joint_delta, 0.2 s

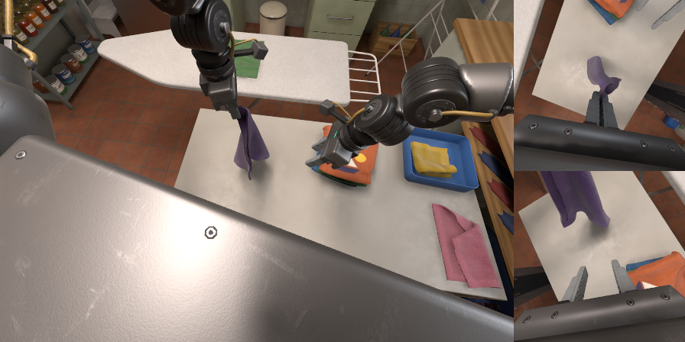R joints 94 19 -111 115 -45 -8 -85, 440 -12 1018, 2 43 -90, 100 -6 -1, 44. L joints 115 37 -115 131 -61 5 118, 427 201 1111, 6 -16 -99, -90 -43 1, 3. Torso joints 856. Base. Camera 109 22 1530, 41 16 -90, 36 -93 0

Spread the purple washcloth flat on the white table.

R474505509456527520445497 L499495496481491494579497 B500500500
